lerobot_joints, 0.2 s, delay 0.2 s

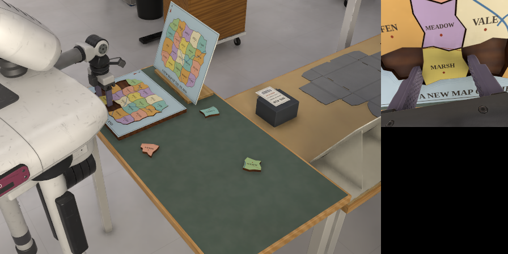R joints -88 95 90 90 86 91 6, 648 382 25, -1 1 -100, -14 -99 -1, 63. Torso joints 576. Base. Camera -172 -760 973, 59 51 -62, 65 -76 -1
{"j1.pos": -87.8, "j2.pos": 94.6, "j3.pos": 89.9, "j4.pos": 89.8, "j5.pos": 85.8, "j6.pos": 90.5, "j7.pos": 6.1, "grip.pos": 58, "t1.pos": 575.9, "forward.pos": 0.0, "left.pos": 0.0, "turn_left.pos": 0.0}

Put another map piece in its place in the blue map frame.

{"j1.pos": -87.8, "j2.pos": 94.9, "j3.pos": 89.6, "j4.pos": 89.7, "j5.pos": 85.5, "j6.pos": 90.8, "j7.pos": 6.1, "grip.pos": 71, "t1.pos": 575.9, "forward.pos": -0.1, "left.pos": 0.1, "turn_left.pos": 0.0}
